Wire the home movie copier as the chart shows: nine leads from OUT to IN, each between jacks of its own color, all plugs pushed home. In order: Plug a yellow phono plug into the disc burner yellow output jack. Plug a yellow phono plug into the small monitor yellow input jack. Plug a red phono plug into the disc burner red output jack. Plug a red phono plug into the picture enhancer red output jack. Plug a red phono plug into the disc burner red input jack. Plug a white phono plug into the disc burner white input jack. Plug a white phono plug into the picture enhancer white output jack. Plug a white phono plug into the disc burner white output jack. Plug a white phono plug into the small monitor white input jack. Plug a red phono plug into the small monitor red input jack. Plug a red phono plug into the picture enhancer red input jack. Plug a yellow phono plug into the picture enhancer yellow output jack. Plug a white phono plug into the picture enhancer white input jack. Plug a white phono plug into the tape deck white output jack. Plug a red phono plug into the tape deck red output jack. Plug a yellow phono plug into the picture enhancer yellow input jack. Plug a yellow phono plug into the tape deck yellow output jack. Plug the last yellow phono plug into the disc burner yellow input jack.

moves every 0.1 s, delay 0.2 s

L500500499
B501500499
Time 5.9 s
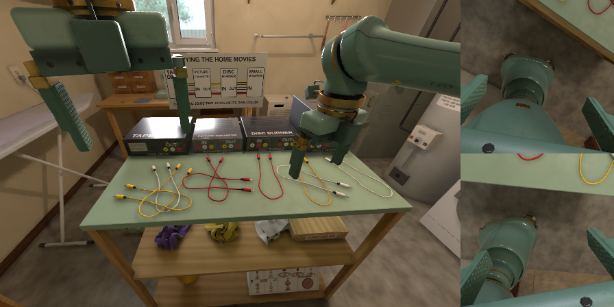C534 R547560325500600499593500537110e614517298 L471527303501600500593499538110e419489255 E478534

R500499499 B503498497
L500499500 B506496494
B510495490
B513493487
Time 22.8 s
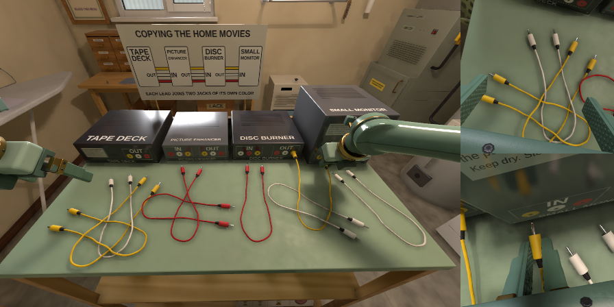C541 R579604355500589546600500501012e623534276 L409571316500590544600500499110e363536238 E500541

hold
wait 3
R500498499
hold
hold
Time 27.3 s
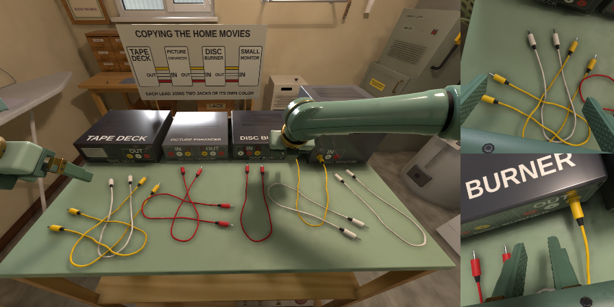C541 R537596357504590544600499493026e592525299 L409571316500590544600500499110e363536238 E500541

R463506496
R476507497
R486505498
R495503499
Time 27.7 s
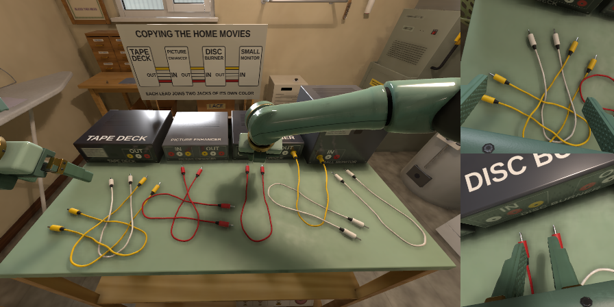C541 R519598356505590544599500490026e578525303 L409571316500590544600500499110e363536238 E500541

hold
hold
hold
R498507500500500500496
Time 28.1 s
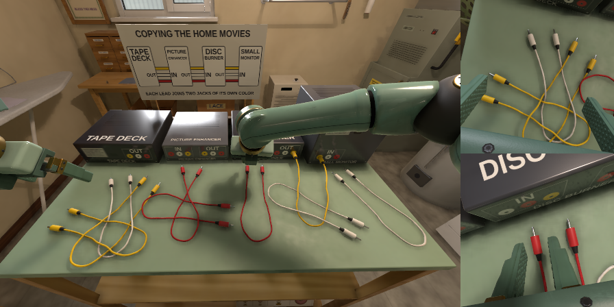C541 R516600356504590544600500490026e577526304 L409571316500590544600500499110e363536238 E500541

R497515500500499500500
R497521500
R498521500500499500500
R499517499
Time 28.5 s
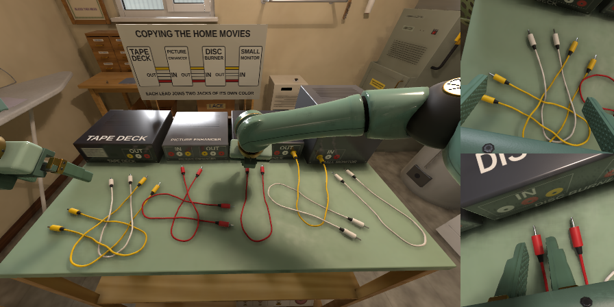C541 R515605356504590544600500491022e575529304 L409571316500590544600500499110e363536238 E500541

R500512499
hold
hold
hold
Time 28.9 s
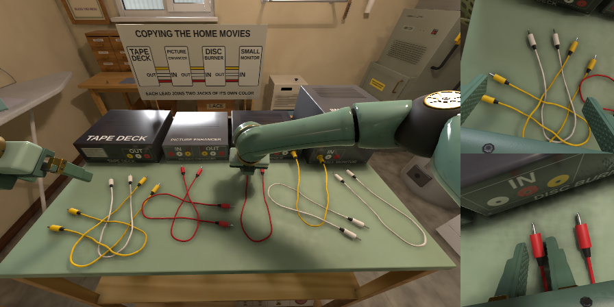C541 R515611356504590544600500491022e575533305 L409571316500590544600500499110e363536238 E500541

R500500499500500500478
hold
hold
R500499500
R500496500
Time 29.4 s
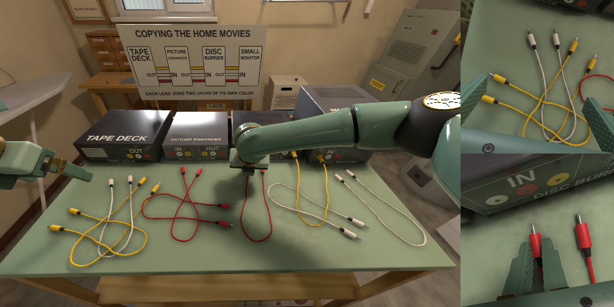C541 R515611356504590544600500492012e575533305 L409571316500590544600500499110e363536238 E500541

R501490500
R508484501501499500500
R517478502500498500500
R530479504500497500500
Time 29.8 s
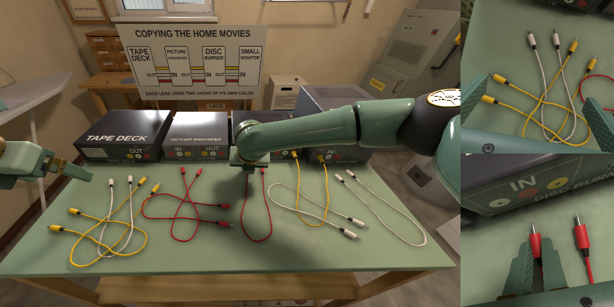C541 R517606356503589545600500493012e576531304 L409571316501590544600500499110e363536238 E500541

R543485506500496500500
R548494507500495500500
R545501506500496500500e535502486
R534505504501497499500
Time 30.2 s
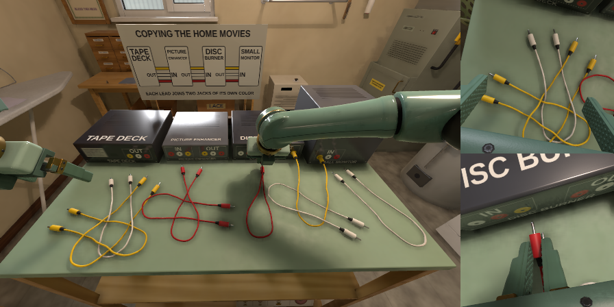C541 R532601358501589545600500498012e591529300 L409571316501590544600500499110e362536238 E500541

R520504503
R510503502
hold
hold
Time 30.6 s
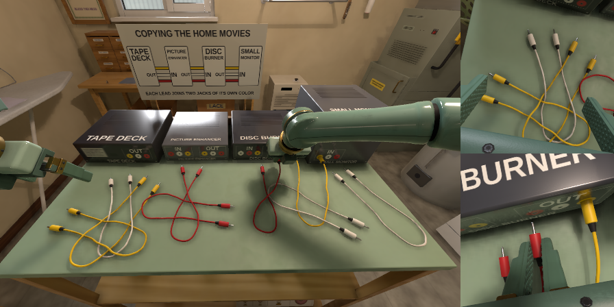C541 R542603360500589545600500501012e598530296 L409571316501590544600500499110e363536238 E500541

hold
R500500501
R501501502499500500500
R501501504
R501500505
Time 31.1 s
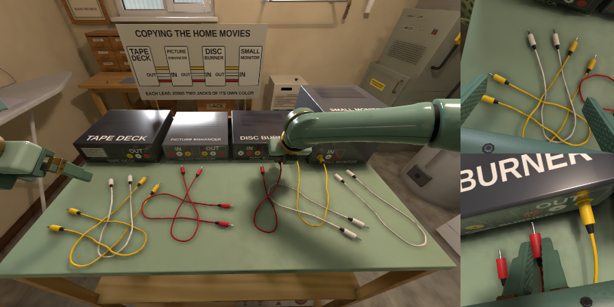C541 R542603360500589545600500501012e598530296 L409571316500590544600500499110e363536238 E500541

R500499505
R500499505
R500500505
R500500505
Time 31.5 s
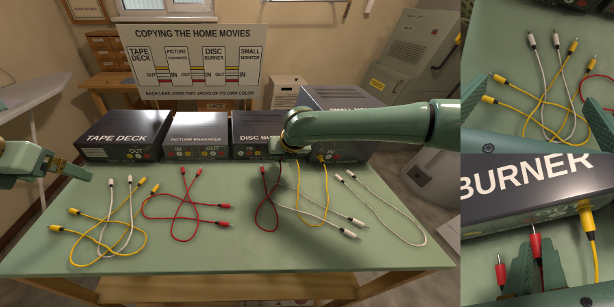C541 R542603363500589545600500501012e597530297 L409571316500590544600500499110e363536238 E500541

R500500505501500500500
R500500507
R500500507
R501500507
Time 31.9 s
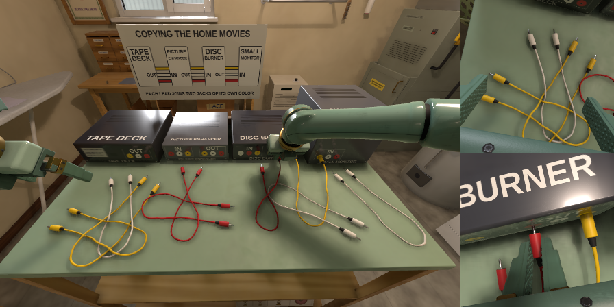C541 R542603364500589545600500501012e596531298 L409571316500590544600500499110e363536238 E500541

R501500509502500500500
R501500510
R501500510
hold
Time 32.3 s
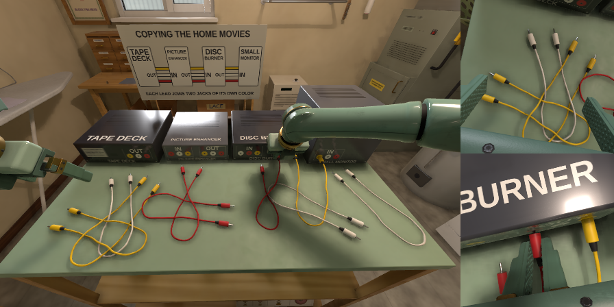C541 R542603366500589545600500501012e596532298 L409571316500590544600500499110e363536238 E500541

hold
hold
R500500504
R500500501502501500510
R500500500502501500507
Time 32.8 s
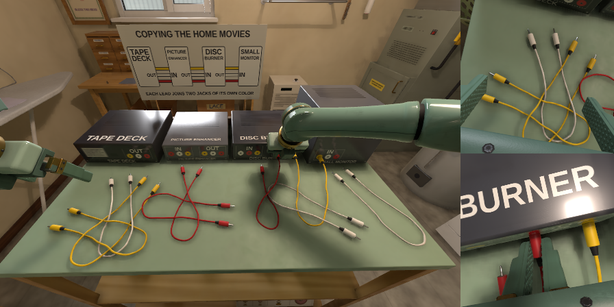C541 R542603366500590545600500501012e595532299 L409571316500590544600500499110e363536238 E500541

hold
hold
hold
R500495499
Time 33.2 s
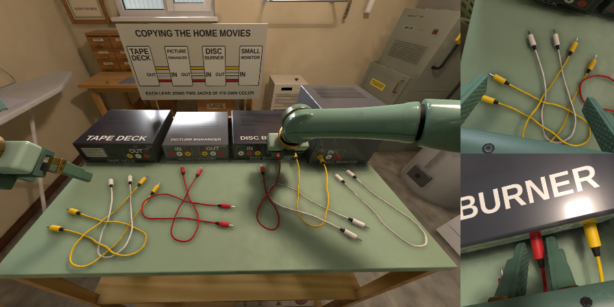C541 R542603366501589546600500500022e596531298 L409571316501590544600500499110e363536238 E500541

R497489497500503501500
R491483491499509501500
R484483484497515501500
R475487477496521501500
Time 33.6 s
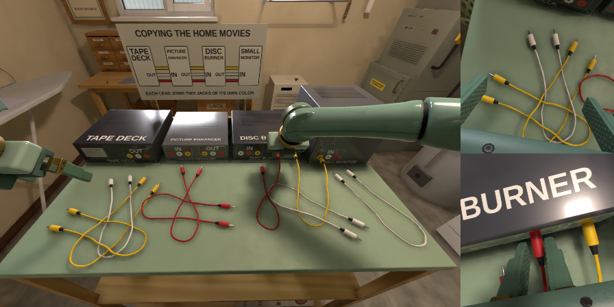C541 R540599364502589546600501494019e595529298 L409571316500590544600500499110e362536238 E500541

R469493471496526501507e462477509
R466497468496528501500
R465499467496529502500
R465500466496529503500
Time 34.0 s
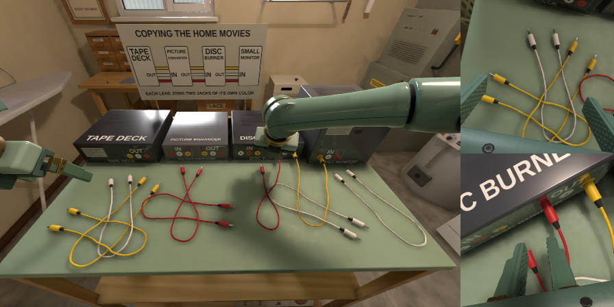C541 R531596355514591539594501465026e581520301 L409571316500590544600500499110e363536238 E500541

R464500466496529503500
R464500466496528504500
R464500466496528504500
R465500467497528504500
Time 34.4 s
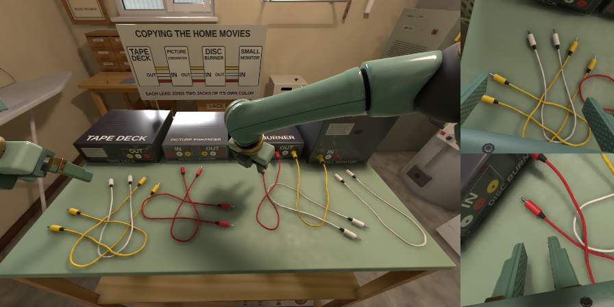C541 R516596341524594525571500430026e562515302 L409571316500590544600500499110e363536238 E500541

R465501467497527505500e459486490
R467504469497525505500e453477482
R473506475498522504500e453476477
R481505483499516503500e464484481
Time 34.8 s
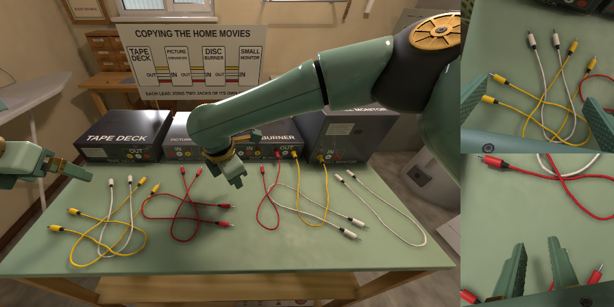C541 R502597327526596511538500407026e545508298 L409571316500590544600500499110e363536238 E500541

R490506490499510502500e479493488
R496503497500505502500
hold
R500499499500500500500
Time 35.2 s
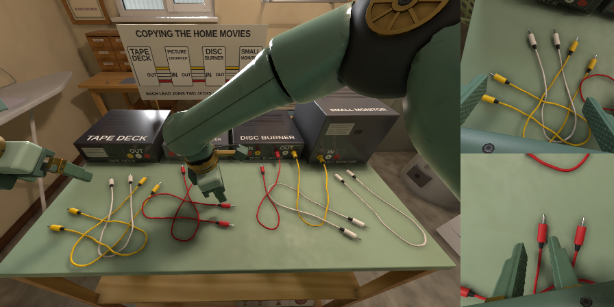C541 R495599322525597504517500401026e534504292 L409571316500590544600500499110e363536238 E500541

hold
hold
R503507499500502500500e499501500
R506515497500505500500e494503499
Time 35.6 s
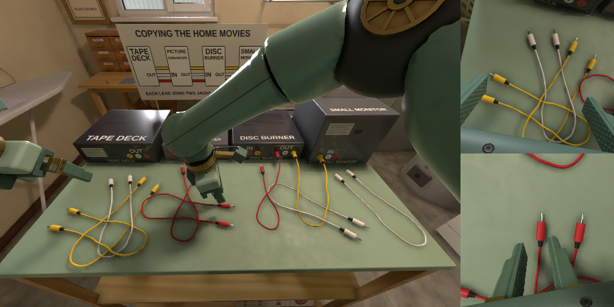C541 R495599321525597504517500401026e534504292 L409571316501590544600500499110e363536238 E500541

R507522496500506500500e490506499
R505524497500505500500e490509500
R503519499
R501512499
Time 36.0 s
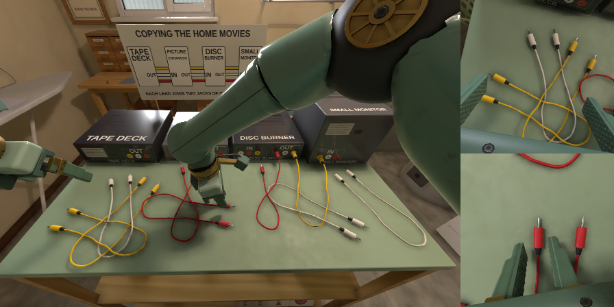C541 R497608321525597502509500400026e531507292 L409571316500590544600500499110e363536238 E500541

R501505499
R500501499500500501474
hold
hold
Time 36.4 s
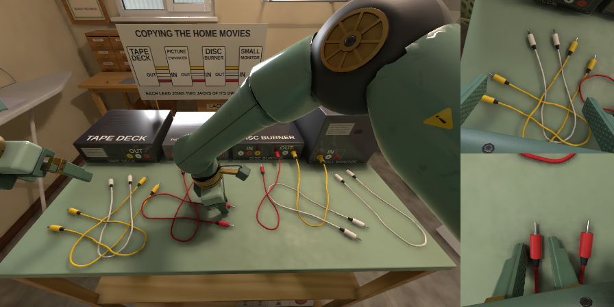C541 R498611320525597502509500400013e530508293 L409571316501590544600500499110e363536238 E500541

hold
hold
R500495500
R500489502500499500500
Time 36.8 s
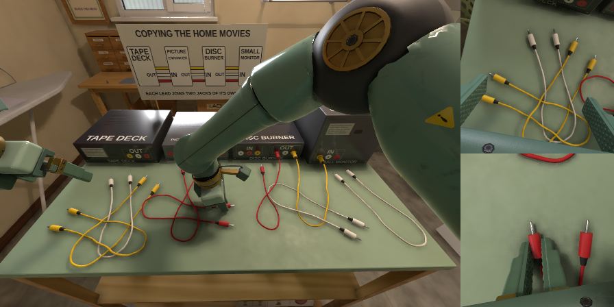C541 R498611320524597502509500400012e530508293 L409571316501590544600500499110e363536238 E500541

R500481506500495499500e509494501
R500477512500489499500e519498507
R500479519500482500500e523505512
R499487523500477500500e522513514
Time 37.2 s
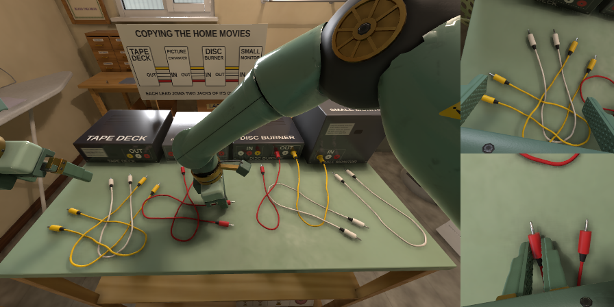C541 R497606322525597503514500401012e534506294 L409571316501590544600500499110e363536238 E500541

R498494524501474500500e517516513
R498498524501474500500e511513509
R498499523501473500500e510512508
R498500523500472500500e508512507
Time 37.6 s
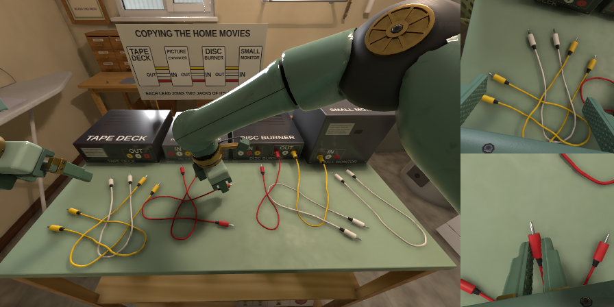C541 R496601333522597512550500414012e542512299 L409571316501590544600500499110e363536238 E500541

R498500523501473500500e509513507
R497500523501473500500
R498499523501473500500
R498500522500472500500
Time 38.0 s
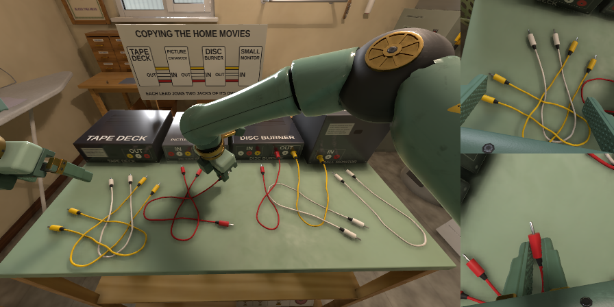C541 R495601341516597519577500436012e546517301 L409571316501590544600500499110e363536238 E500541

R497500522500473500500
R497501522500473500500
R497503520501476500500
R498505519501480500500
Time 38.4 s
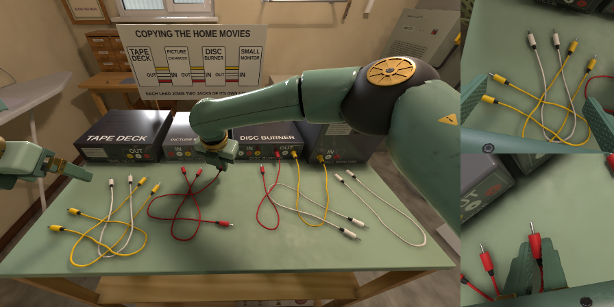C541 R494601352506597524597500476012e550525304 L409571316501590544600500499110e363536238 E500541

R499505514501486500500
R499505509500491500500
hold
hold
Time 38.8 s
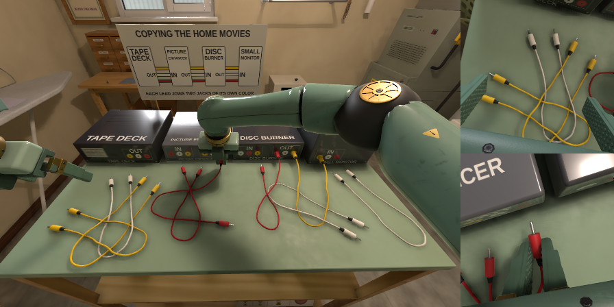C541 R493603358500597525600500498012e550530305 L409571316500590544600500499110e363536238 E500541

R500499499501500500500
hold
hold
R500499500
